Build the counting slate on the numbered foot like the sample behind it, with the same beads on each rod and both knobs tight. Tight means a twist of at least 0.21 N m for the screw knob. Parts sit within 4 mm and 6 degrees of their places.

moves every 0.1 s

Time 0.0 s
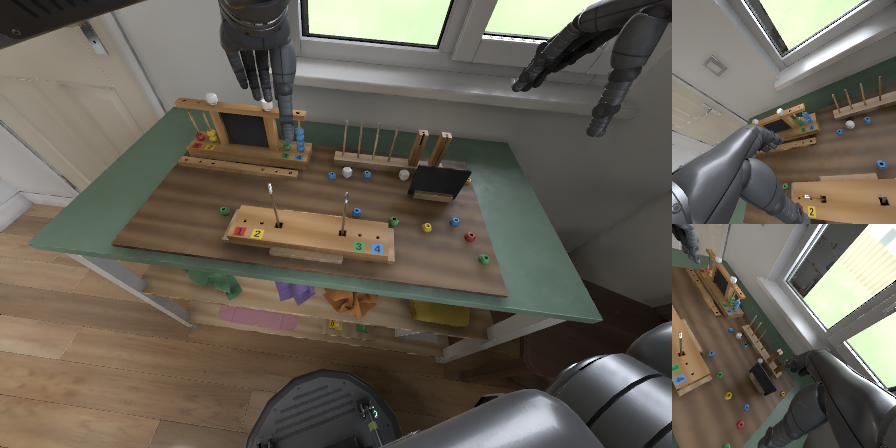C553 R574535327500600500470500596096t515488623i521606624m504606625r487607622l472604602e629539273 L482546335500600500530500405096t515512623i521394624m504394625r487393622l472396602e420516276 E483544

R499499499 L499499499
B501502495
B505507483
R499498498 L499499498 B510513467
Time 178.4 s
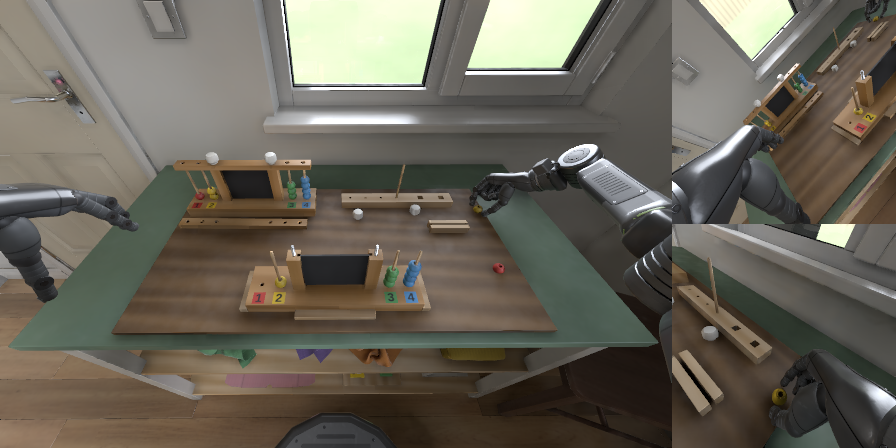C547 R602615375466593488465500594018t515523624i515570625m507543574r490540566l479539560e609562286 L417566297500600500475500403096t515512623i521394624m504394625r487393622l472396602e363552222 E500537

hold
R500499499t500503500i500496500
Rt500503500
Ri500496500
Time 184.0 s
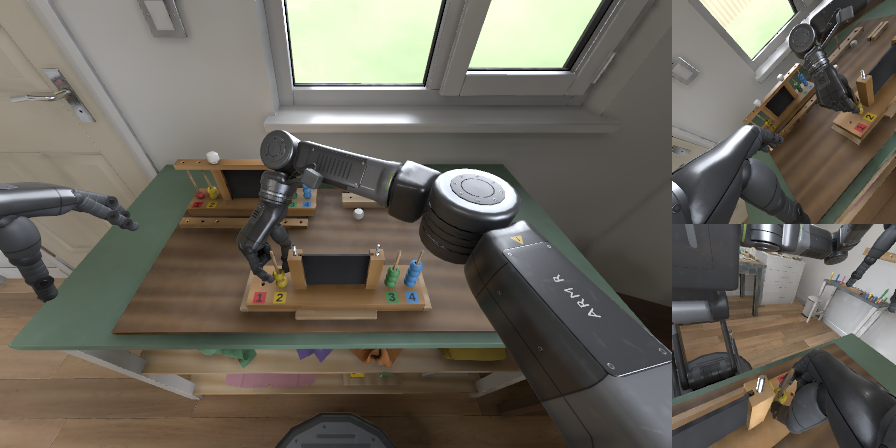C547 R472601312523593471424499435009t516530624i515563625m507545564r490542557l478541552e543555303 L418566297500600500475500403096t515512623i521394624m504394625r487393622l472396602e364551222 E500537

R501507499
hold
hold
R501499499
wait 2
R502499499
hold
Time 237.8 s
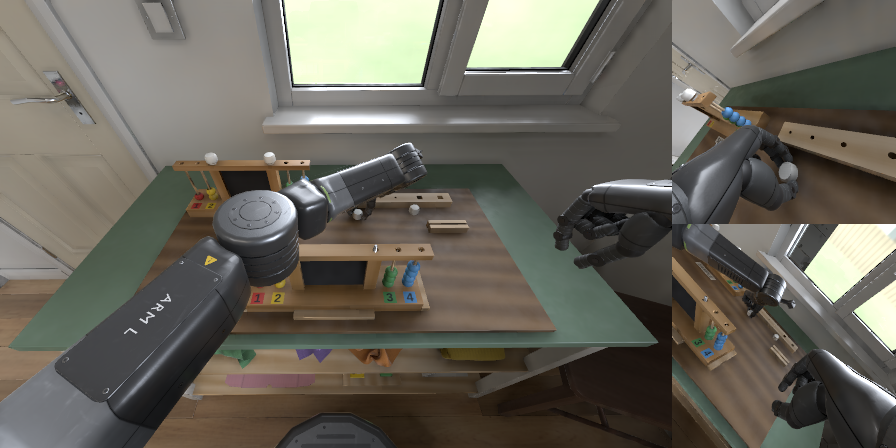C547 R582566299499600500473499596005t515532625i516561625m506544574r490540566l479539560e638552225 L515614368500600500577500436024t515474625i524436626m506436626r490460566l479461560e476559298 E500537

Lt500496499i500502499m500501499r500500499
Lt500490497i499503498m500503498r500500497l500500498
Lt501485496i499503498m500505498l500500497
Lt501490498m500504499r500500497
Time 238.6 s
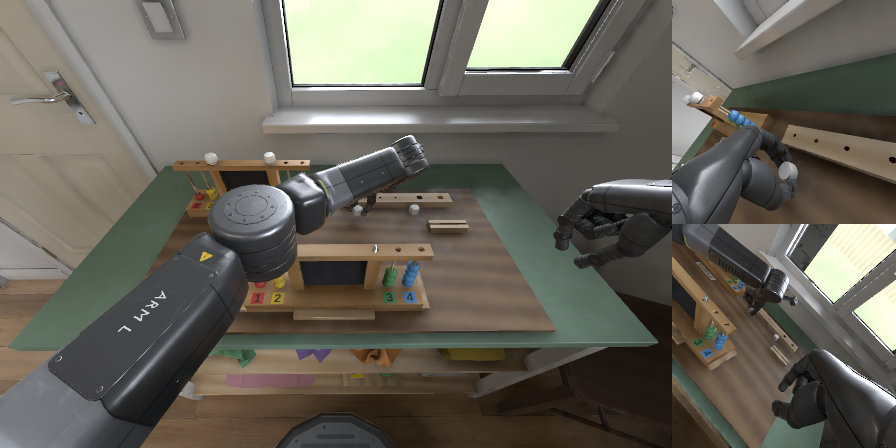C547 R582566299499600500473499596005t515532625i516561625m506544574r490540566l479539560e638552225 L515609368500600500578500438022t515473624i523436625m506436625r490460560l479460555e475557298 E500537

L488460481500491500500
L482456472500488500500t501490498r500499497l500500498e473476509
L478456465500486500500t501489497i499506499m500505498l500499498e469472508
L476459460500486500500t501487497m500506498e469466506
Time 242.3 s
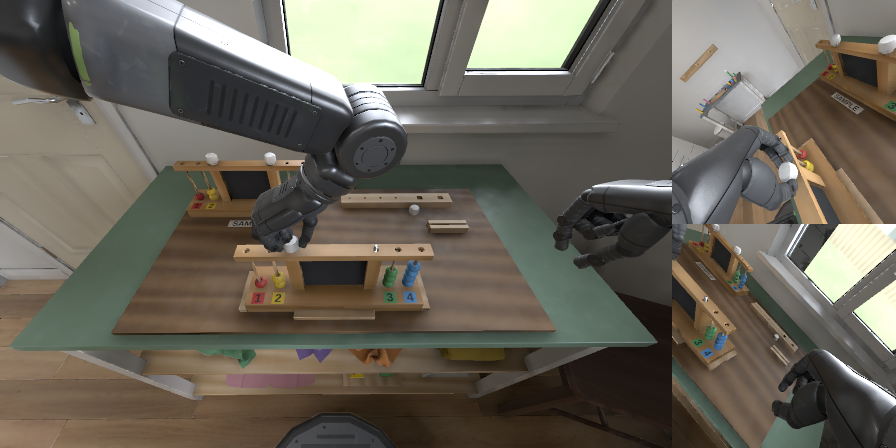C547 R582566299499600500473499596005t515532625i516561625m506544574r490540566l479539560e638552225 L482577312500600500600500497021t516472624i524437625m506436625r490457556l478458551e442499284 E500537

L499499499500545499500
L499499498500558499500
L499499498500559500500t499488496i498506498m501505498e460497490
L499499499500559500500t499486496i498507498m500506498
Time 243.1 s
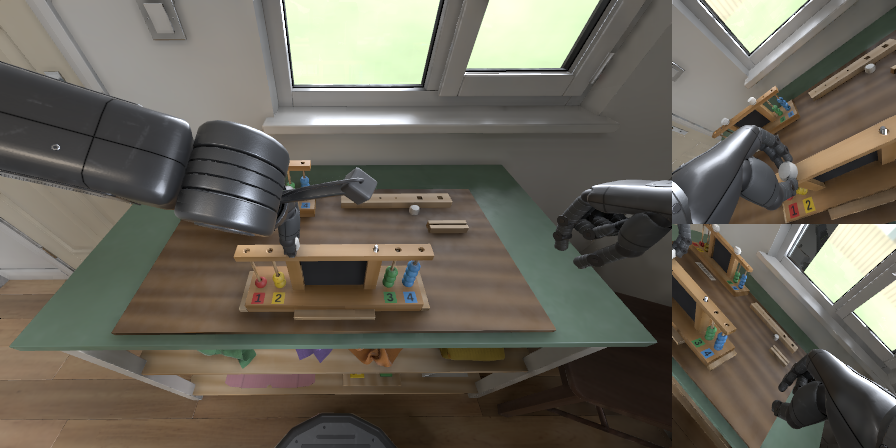C546 R582566299499600500473499596005t515532625i516561625m506544574r490540566l479539560e638553225 L482577312500600500504500400020t517471624i524436625m506436625r490457556l478458551e408504277 E500537

L499500499500555500500e449532486
L499499499499552499500t498486496i499510497
L499500499499547499500
L499500499499544499500
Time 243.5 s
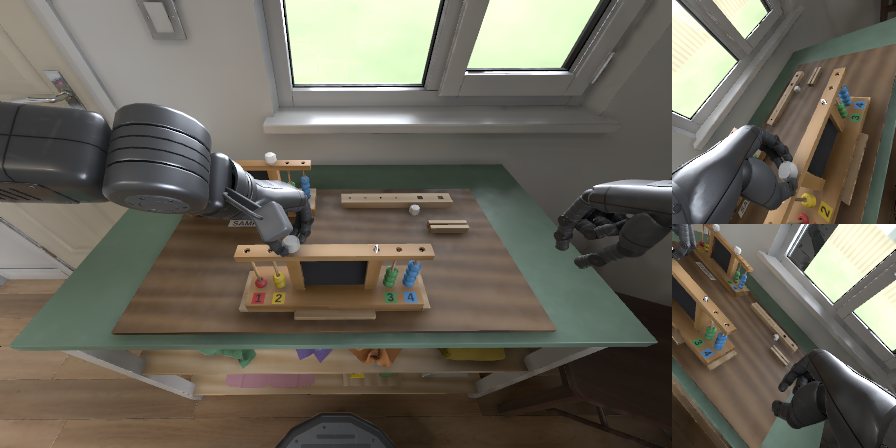C547 R583566299499600500473499596005t515532625i516561625m506544574r490540566l479539560e638553225 L482577312499600500438499421020t516471624i524436625m506436625r490457556l478458551e391516273 E500537

L499499500499544499500e483536505
L499499500500545499500e489545513
L499500500500547499500e499554522
L499500500500551500500e508553527
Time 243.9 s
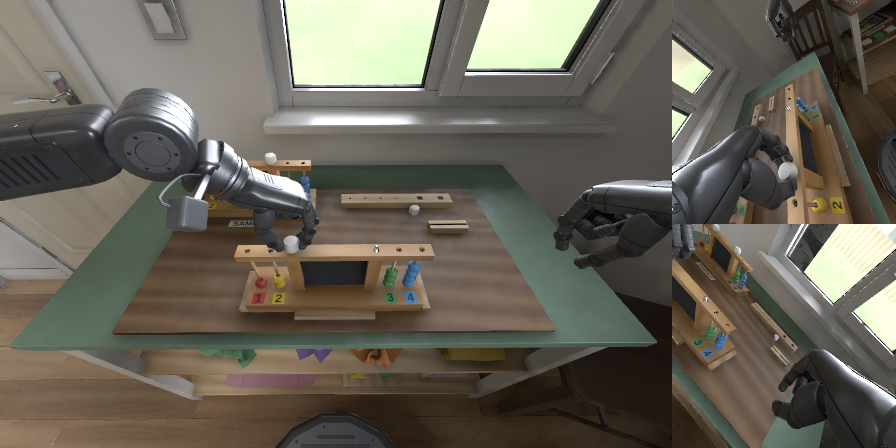C546 R583566299499600500473499596005t515532625i516561625m506544574r490540566l479539560e638553225 L482577312500600500404500471020t515471624i524437625m506436625r490457556l478458551e387533277 E500537

L499500499500555500500
L499500499500559500500
L499499500500560500500
L500500500500561500500e544506531
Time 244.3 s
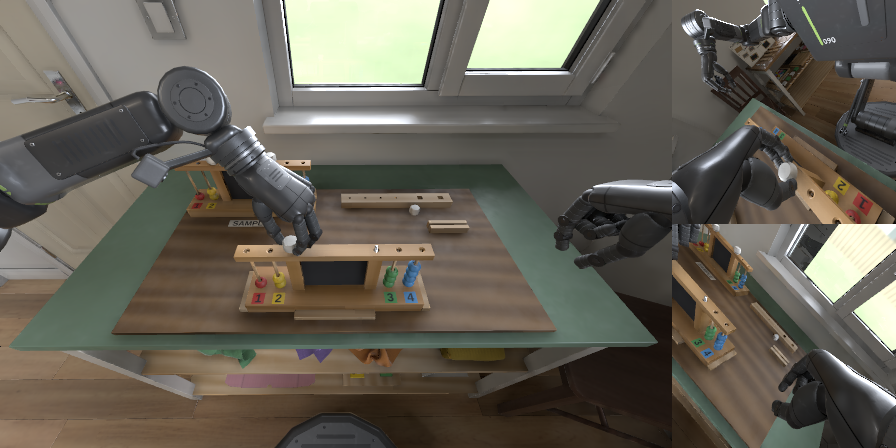C547 R583566299500600500473499596005t515532625i516561625m506544574r490540566l479539560e638553225 L482577312500600500411500546020t515471624i524437625m506436625r490457556l478458551e397545289 E500537

L500500499500560500500e546496527
L500499499500560500500
L500499499500554501500e544494519
L500499499500540501500e532489511
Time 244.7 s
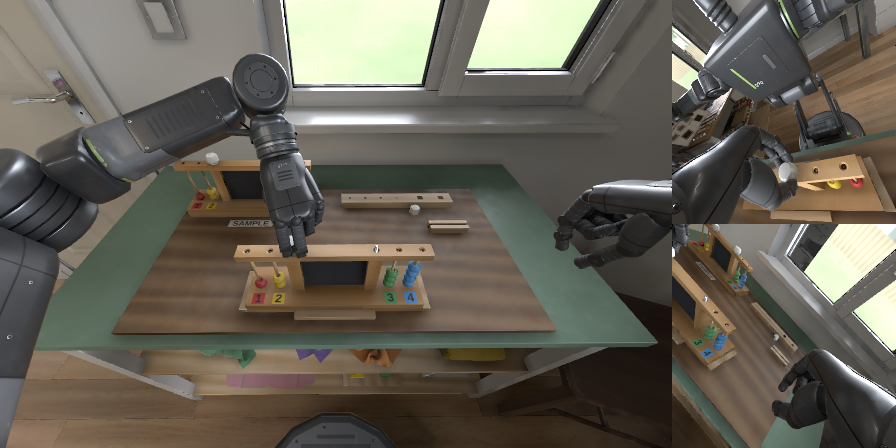C547 R583566299500600500473500596005t515532625i516561625m506544574r490540566l479539560e638553225 L482577312501600499463501593020t515472624i524437625m506437625r490457556l478458551e415545298 E500537

L499499499501528501500e521484505
L499499499501521500500e514484502
L499499499501520500500e515482502
L499499499501519501500e514482501
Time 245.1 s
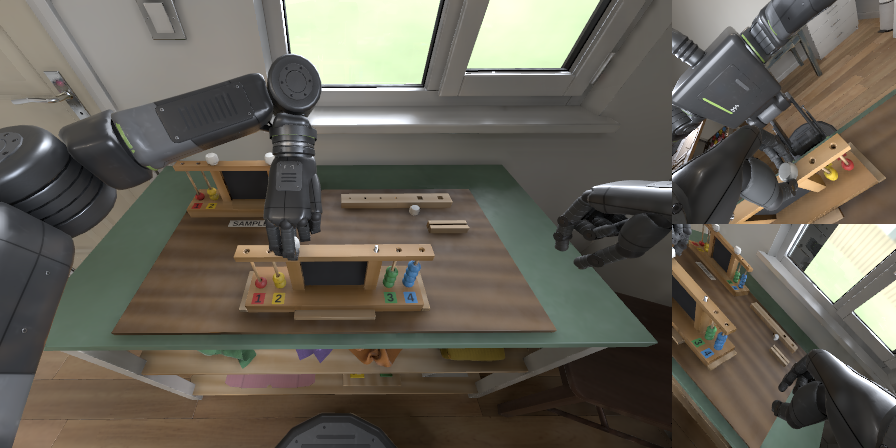C547 R583566299500600500473500596005t515532625i516561625m506544574r490540566l479539560e638553225 L482577312501600499501501600020t516472624i524437625m506437625r490457556l478458551e421539300 E500537

L499499499501517501500e512484500
hold
hold
L499499499501500500500
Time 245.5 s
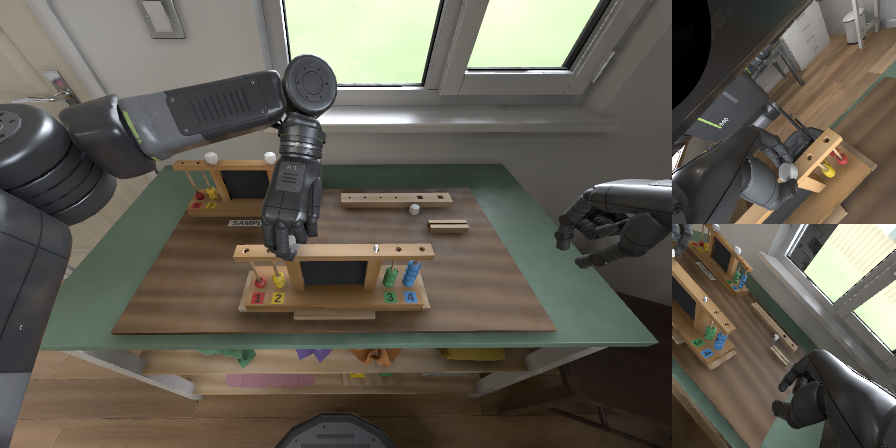C547 R583566299499600500473499596005t515532625i516561625m506544574r490540566l479539560e638553225 L482577312500600499520501598020t516472624i524437625m506437625r490457556l478458551e424535300 E500537

hold
Lt499487496i498507498m500506497
Lt500494499i499503499m500502499
L500499499500499500500t500501500i500499500m500499500e502494499
L500499499500498500500t500501500e501491498
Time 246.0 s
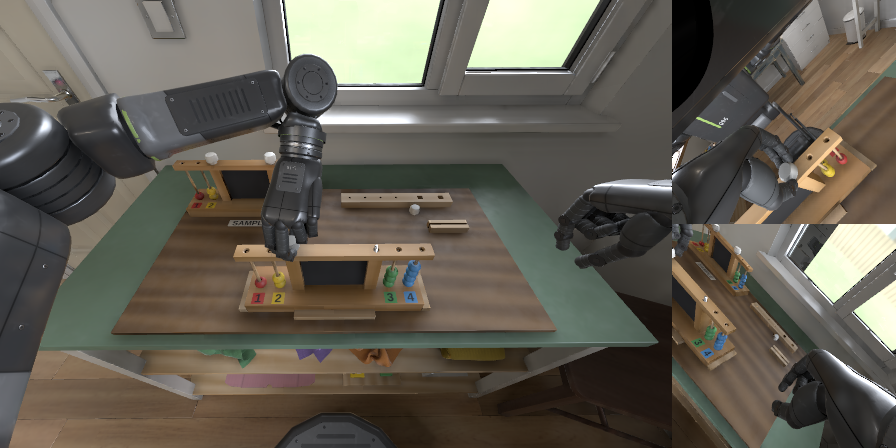C547 R583566299499600500473500596005t515532625i516561625m506544574r490540566l479539560e638553225 L482577312500600500519500598022t516473624i524436625m506436625r490457556l478458551e424534300 E500537

L499499499501498500500t500502500i500498500m500498500e500489497
L499500500501498500500t500502500i500498500m500498500
L499499500500496500500t500504500i500495500m500495500
L499500499500480500500i500494500m500494500r500501502l500501501
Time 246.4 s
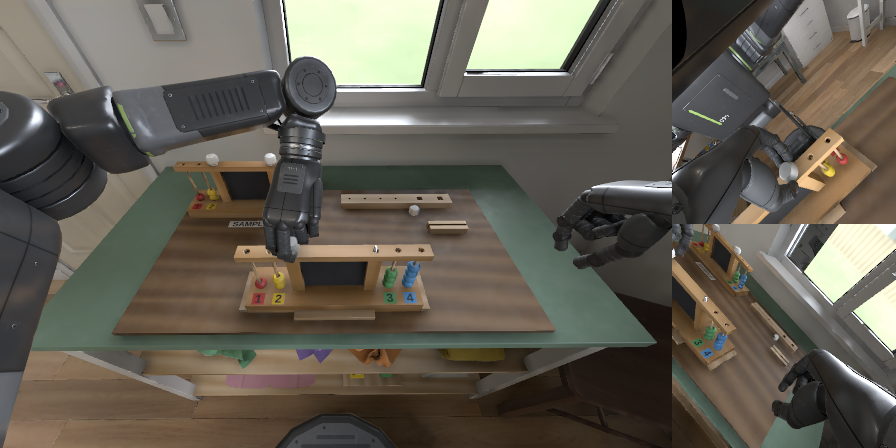C546 R582567299499600500473499596005t515532625i516561625m506544574r490540566l479539560e638553225 L482577312500600500516500599028t516475624i524433625m506433625r490457556l478458551e424532299 E500537

L498499499500459500500t499503500r500502506l501502505
L498499499500446500500r500502505l500502504
L498499499500441499500r500503505l501502506e454498480
L499499498501441499500m501500500r500502503
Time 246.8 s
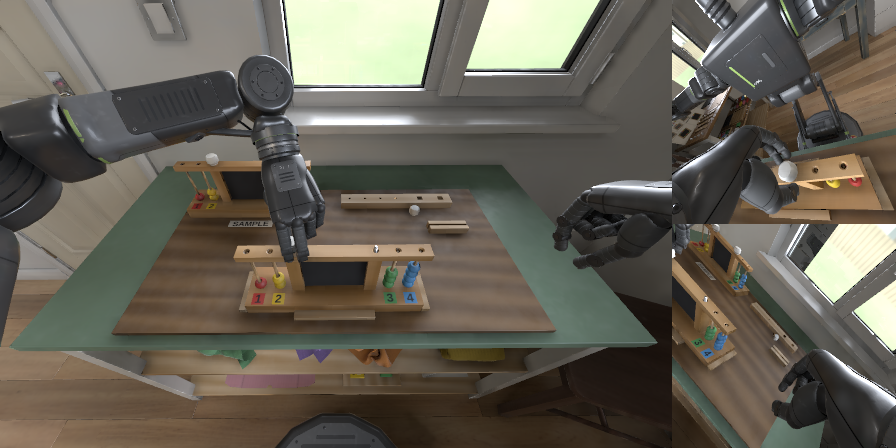C547 R582566299499600500473500596005t515532625i516561625m506544574r490540566l479539560e638553225 L482577312499600500453499589035t515478624i524428625m506428625r490460561l478461556e410532294 E500537

L499498498501441500500i499500500r500501503l501500504e453492470
L499498499500441499500l500500502e459487467
L499498499500441499500r500500502
L499499499501442499500r500499501
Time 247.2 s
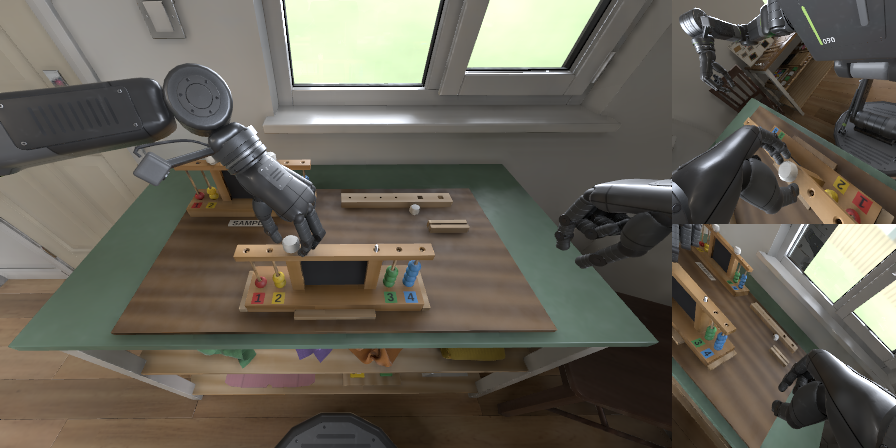C547 R583566299499600500473499596005t515532625i516561625m506544574r490540566l479539560e638553225 L482577312499600499404499528035t515478624i523428625m507428625r490461565l478461559e394527282 E500537

L499499499501446499500r500499501e481472467
L499499498501451499500r500499501
L500498498500455499500
L500498499500457500500e514455478
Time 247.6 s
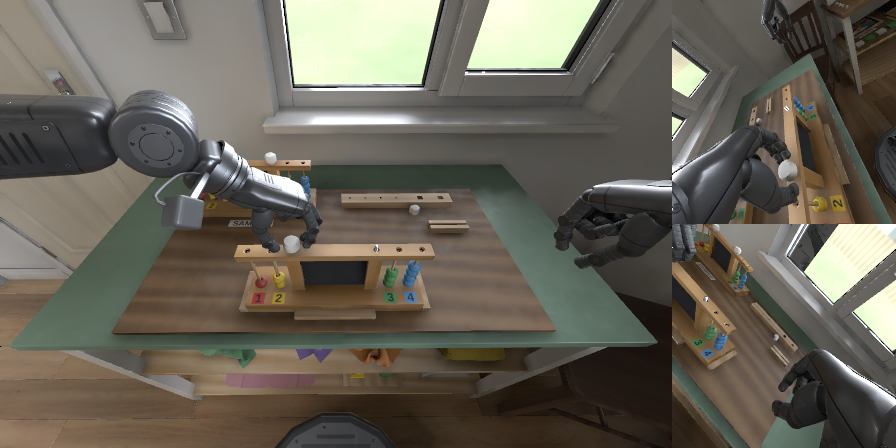C546 R583566299499600500473499596005t515532625i516561625m506544574r490540566l479539560e638553225 L482577312500600500408500460035t515478624i523428625m507428625r490460566l478461559e390515271 E500537

L500499499500459500500
L499499499500461500500e520468489
L499499499500461500500e515486502
L499499501500457500500e516497514
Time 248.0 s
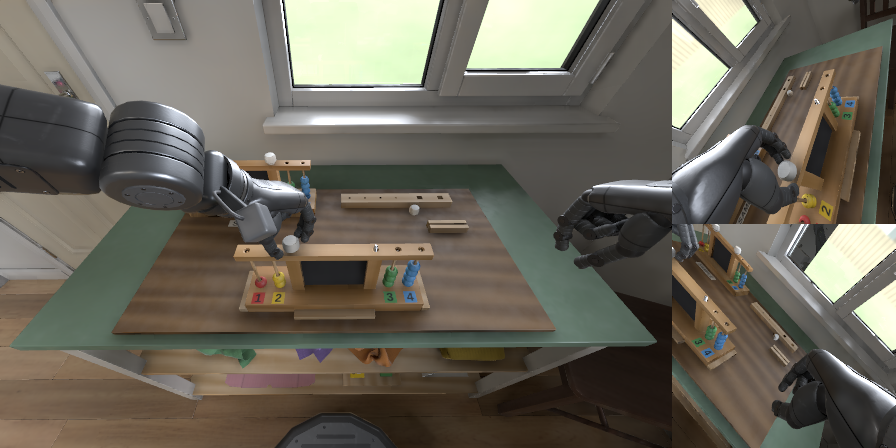C546 R583566299499600500473499596005t515532625i516561625m506544574r490540566l479539560e638553225 L482577312499600499442499419035t515478624i523428625m507428625r490460566l478461559e397503267 E500537

L499499501501451500500e529490517
L500500500501446500500
L501498500501442500500e553482519
L501498500501441500500
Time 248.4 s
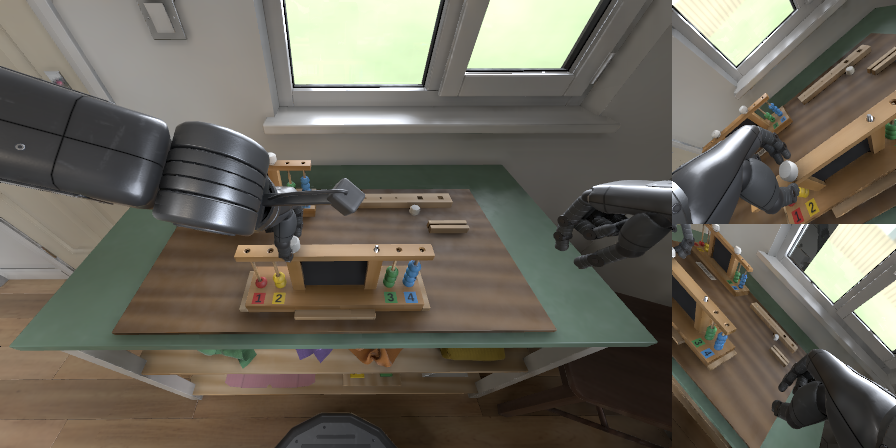C546 R583566299500600500473499596005t515532625i516561625m506544574r490540566l479539560e638553225 L482577312500600500508500400035t515478624i523428625m507428625r490460566l478461559e412497273 E500537

L499500499500440500500
L499500500500440500500e553495515
L499500499500441500500e545504517
L499500499500441500500
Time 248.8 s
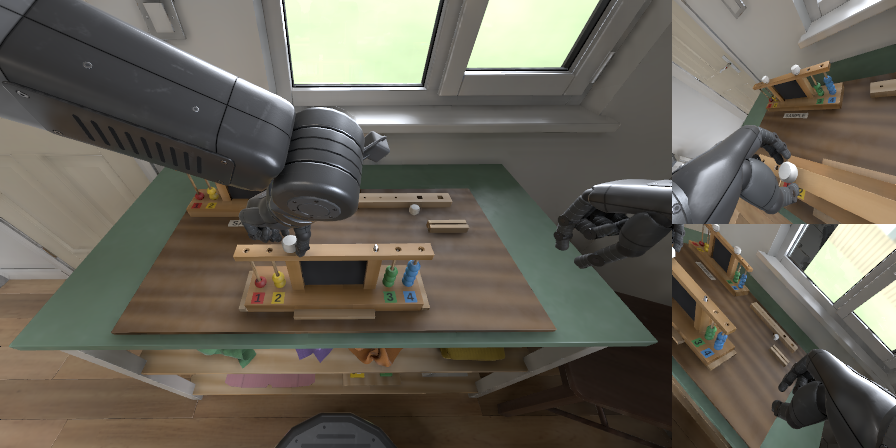C547 R582566299500600500473499596005t515532625i516561625m506544574r490540566l479539560e638552225 L482577312500600500578500437035t515478624i523428625m507428625r490460566l478461559e432495279 E500537

L499499499500441500500e537505510
L499499499500451500500e530501504
L500499499500472500500
L499499499500491500500
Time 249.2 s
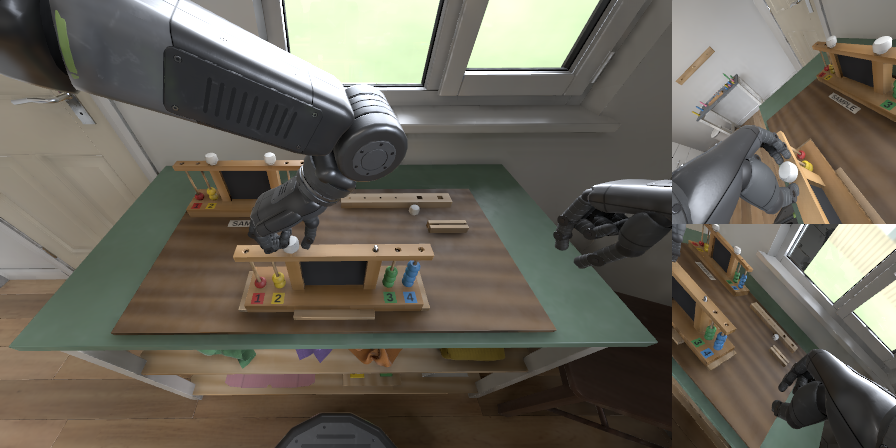C547 R582566299499600500473499596005t515532625i516561625m506544574r490540566l479539560e638552225 L482577312500600500600500497035t515478624i523428625m507428625r490460566l478461559e443496282 E500537

hold
hold
hold
hold
hold
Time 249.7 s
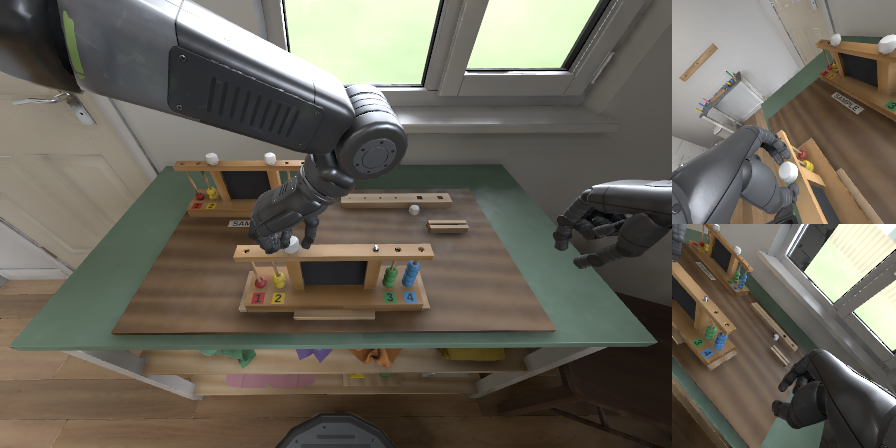C546 R582566299499600500473499596005t515532625i516561625m506544574r490540566l479539560e638552225 L482577312500600500600500497035t515478624i523428625m507428625r490460566l478461559e443497282 E500537

L500500500
hold
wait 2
Lt500496500i500504500m500505500
L499499499500501499500
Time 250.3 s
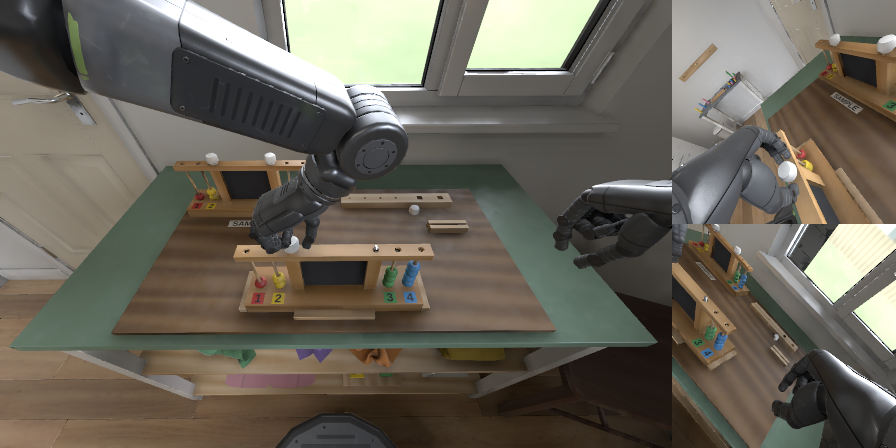C546 R582566299499600500473499596005t515532625i516561625m506544574r490540566l479539560e638553225 L482577312500600500600500497034t515478624i523428625m507429625r490460566l478461559e443497282 E500537

L499499499500502499500t500496500i500504500m500505500
L498499499500503500500t500496500i500504500m500505500
Li500504500m500505500
L499499499500506500500t500496500i500504500m499500500
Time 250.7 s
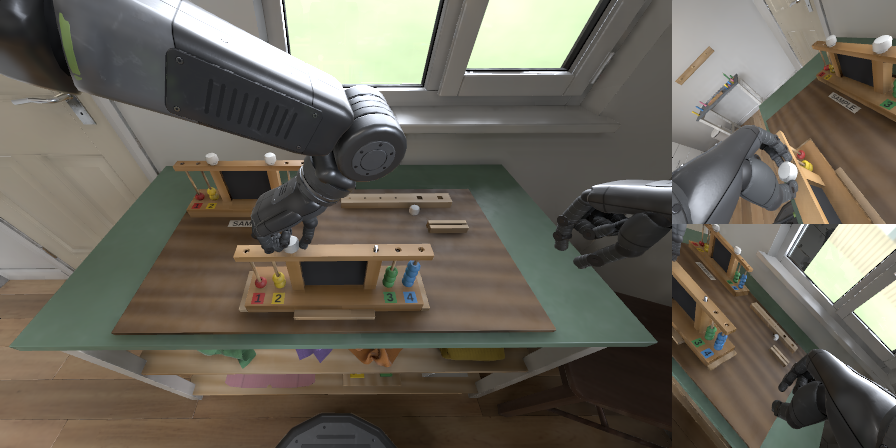C546 R582566299499600500473499596005t515532625i516561625m506544574r490540566l479539560e638552225 L482577312500600500600500494025t515474624i523433625m507434625r490460566l478461559e443497282 E500537

L499499499500524500500t500501500i500505500
L499499499500544500500t500499500i500501500m500502499
L499499499500556500500t500493498i500503499m500506498r500500499l501500499e463501496
L499499499500559499500t501486496i499505498m500509497r500500497l501500497e453509499
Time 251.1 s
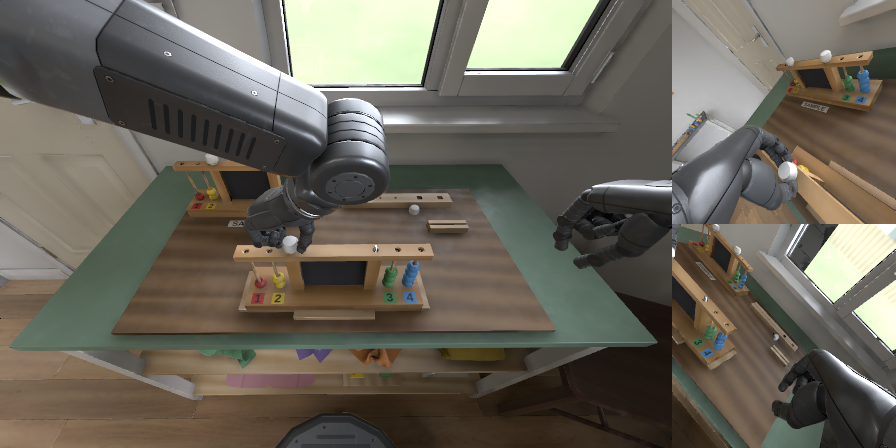C546 R582566299499600500473499596005t515532625i516561625m506544574r490540566l479539560e638552225 L482577312500600500585500447023t516473624i524435626m506435625r490460566l479461559e434496281 E500537

L499499499500558499500t501482495i499508497m500509497
L499499499500558500500r500500497
L500499499500559500500i499508498r500500497l501499497e442521490
L500499499500559500500
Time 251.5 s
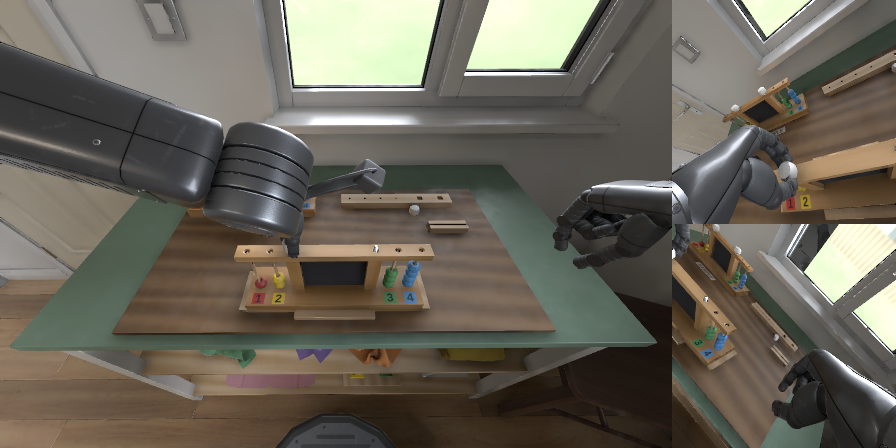C546 R582567299499600500473499596005t515532625i516561625m506544574r490540566l479539560e638553225 L482577312500600499521499402021t516472624i524436625m506436625r490460562l479461556e413502279 E500537

L499499499500557500500m499509497r500500497e443531486
L499499499500555500500t500488496i499506498m499508497r500500497l500500498
L499499499500551500500t500488497m500507497l500500498
L499499499500547499500t500487496m500508497r500499497e471529492
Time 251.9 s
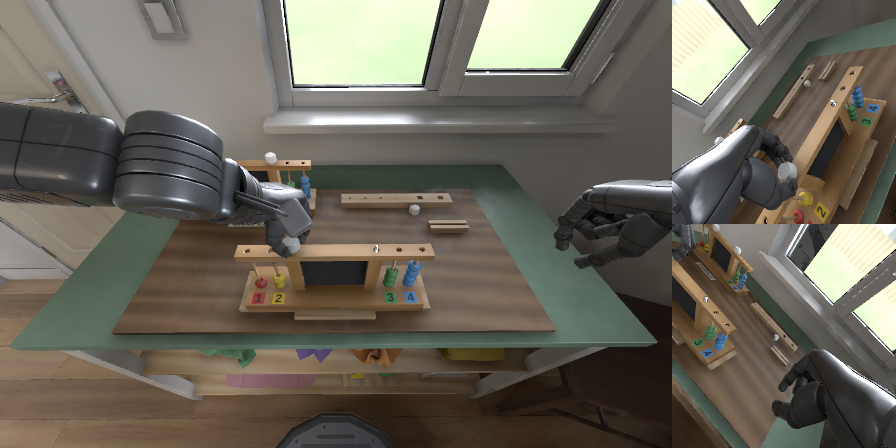C547 R583566299499600500473499596005t515532625i516561625m506544574r490540566l479539560e638553225 L482577312499600499449499414021t516472624i524436625m506436625r491460559l479460553e393515274 E500537

L499499499500545499500t499488497i499505499m500507498l500499498
L499499499500544500500e488520500
L499499500500543500500t499489497r499499499
L499499500500544500500l500499500
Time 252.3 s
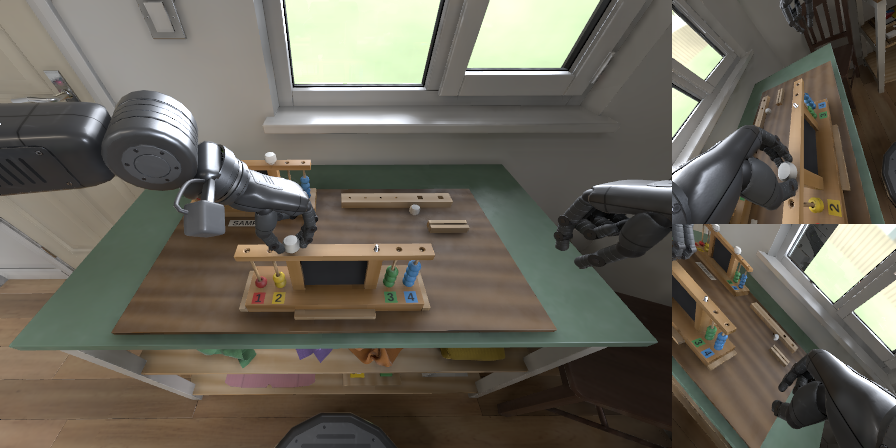C547 R583566299499600500473499596005t515532625i516561625m506544574r490540566l479539560e638553225 L482577312499600500410499457021t516472624i523436625m506436625r490459557l479459551e388524274 E500537

L499500500500547500500r499498499
L499500500500551500500t499487496m500507497l500499500e515524525
L499500500500555500500t499485496i499507498m500508497
L499499500500557500500t500483495m500509496e533516532
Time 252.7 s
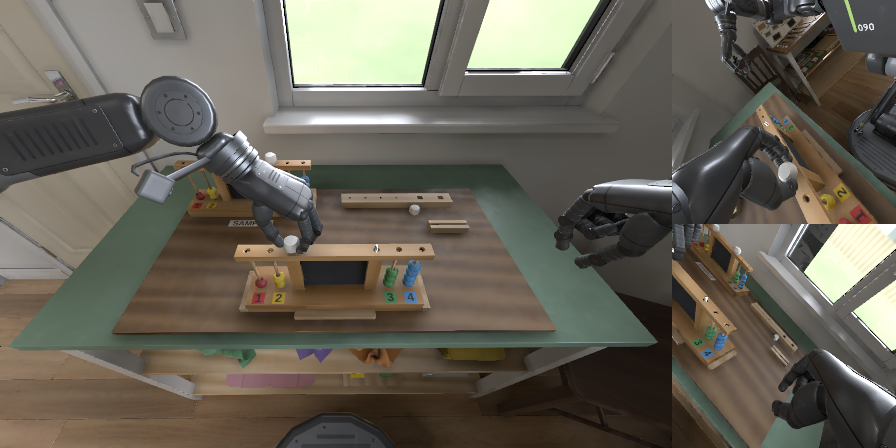C546 R583566299500600501473499596005t515532625i516561625m506544574r490540566l479539560e638553225 L482577312500600500403500523021t516472624i523436625m506436625r490457556l478458551e392534283 E500537

L500499500500559500500e541511533
L500499500500561501500t499484495
L500499499500561501500e549503528
L500499499500560501500
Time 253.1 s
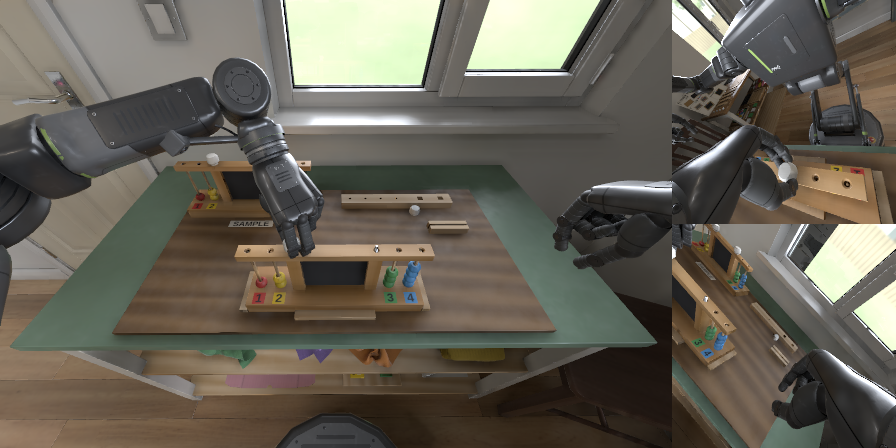C546 R583567299500600500473500596005t515532625i516561625m506544574r490540566l479539560e638553225 L482578312500600500449500586021t516472624i524436625m506437625r490457556l478458551e409538295 E500537

L500499499500559501500e549495519
L500499499501557501500e543483511
L500499499501538501500
L500499499501517501500
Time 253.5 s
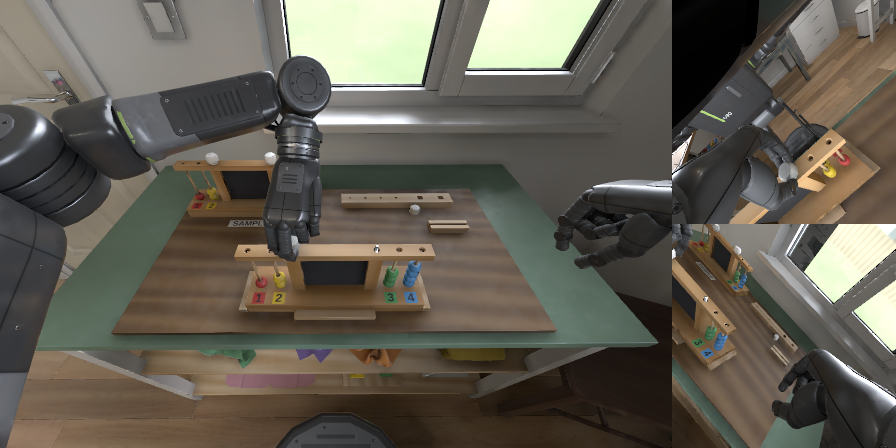C547 R583566299499600500473499596005t515532625i516561625m506544574r490540566l479539560e638553225 L482577312501600500516500599021t516472624i524436625m506437625r490457556l478458551e423534300 E500537

hold
hold
hold
L499499499501499501500t499492498i500504499m500504499
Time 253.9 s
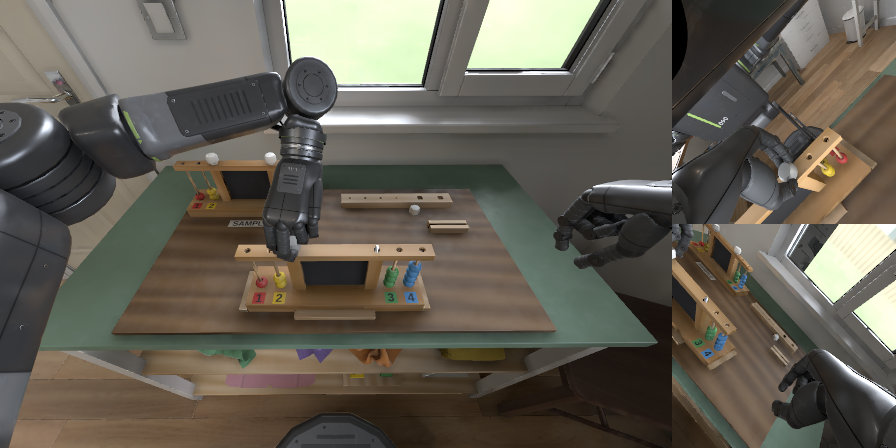C547 R583566299500600500473499596005t515532625i516561625m506544574r490540566l479539560e638553225 L482577312501600500520500598021t516472624i524436625m506436625r490457556l478458551e424534300 E500537

L499499499500498501500t500501500i500501500m500501500
Li500499500m500499500e500497499
L499499499500498500500t500501500i500498500m500498500
L499499499501498500500t500501500i500497500m500498500
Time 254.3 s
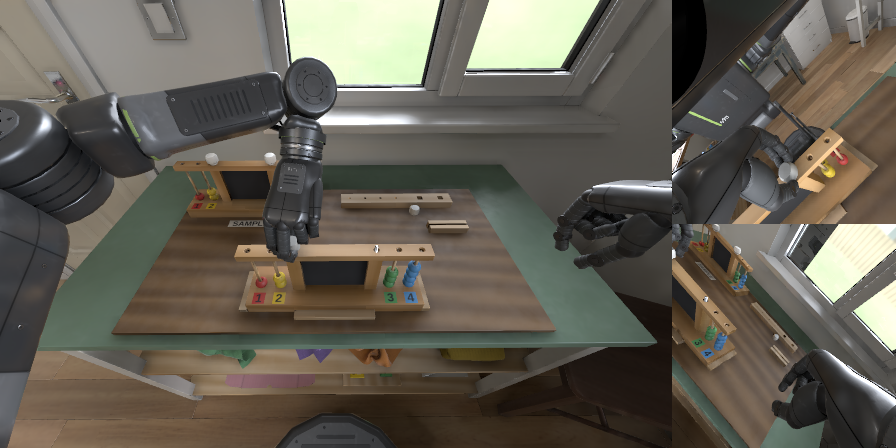C546 R583566299499600500473499596005t515532625i516561625m506544574r490540566l479539560e638553225 L482577312500600500518500598024t516474624i524435626m506435625r490457556l478458551e424534300 E500537

L499499499501494500500t500502500i500497500m500497500
L499499499501476500500t499506500i500494500m500494500r500501504l501502502
L498499499500456500500t499504500l500501503e470499490
L497500499500444500500r500502507l501502506
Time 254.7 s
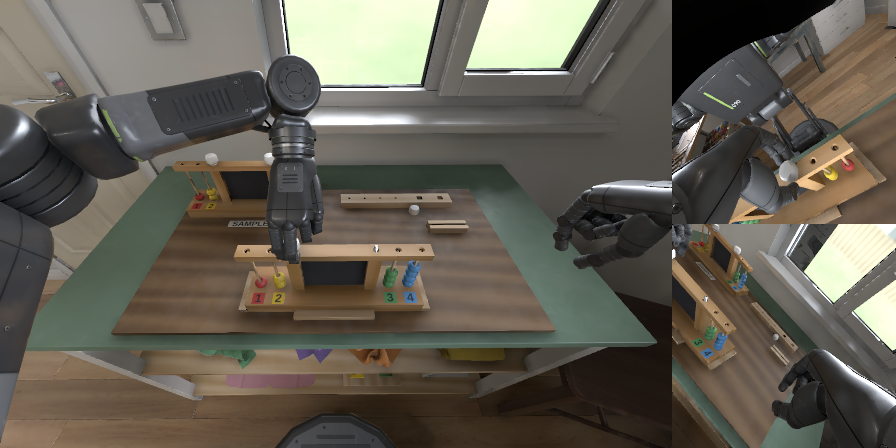C546 R582567299499600500473499596005t515532625i516561625m506544574r490540566l479539560e638553225 L482578312500600501487499599034t516478624i524429625m506429625r490458559l479459553e418534298 E500537

L498499499500442500500l500500504e455493478
L499499499500441499500r500500503l500501502
L499498499500441499500r500500502l500500502e455489470
L499499499500440499500r500500502
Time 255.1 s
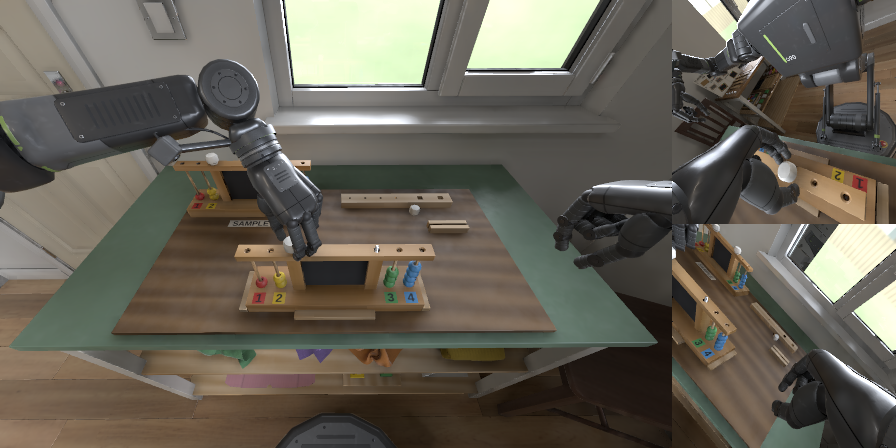C547 R583566299499600500473500596005t515532625i516561625m506544574r490540566l479539560e638553225 L482578312499600500420499560036t515479624i524428625m506428626r490459563l478460557e401531288 E500537

L499498499501441500500e465481465
L499499498501443500500r500500502l501500501
L499498498501446499500e484468467
L499499498501451499500
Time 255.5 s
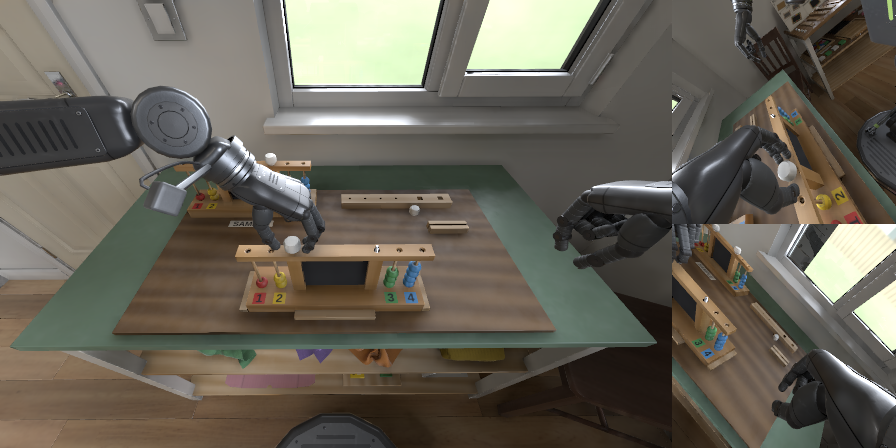C546 R583567299499600500473499596005t515532625i516561625m506544574r490540566l479539560e638553225 L482578312498600500400498495036t515479624i524428625m506428626r490459566l479460559e390522275 E500537

L500498499501456499500l500501501
L500498499500458499500e515456479
L500499499500460499500e521458483
L499499499500461500500e520472493
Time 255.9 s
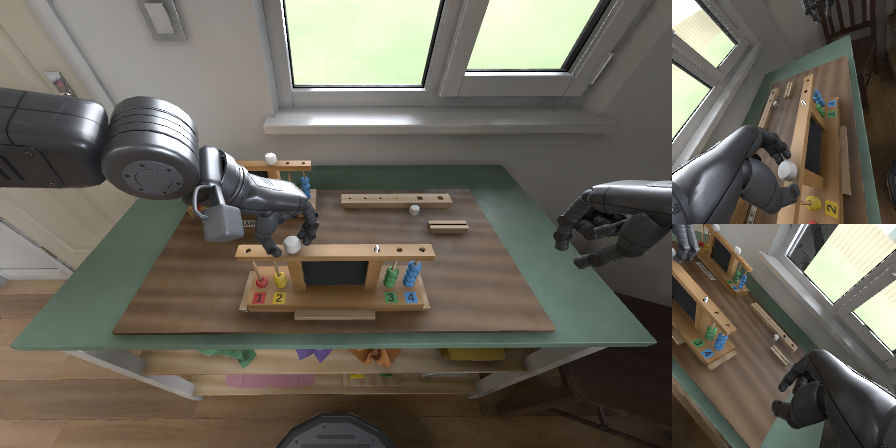C546 R583566299499600500473499596005t515532625i516561625m506544574r490540566l479539560e638553225 L482577312500600500424500435036t515479624i524428625m506428626r490459566l478461560e394506267 E500537

L499500500500461500500e516489505
L499499501500456500500e517500517
L499499501500449500500e529495521
L500499500501444500500
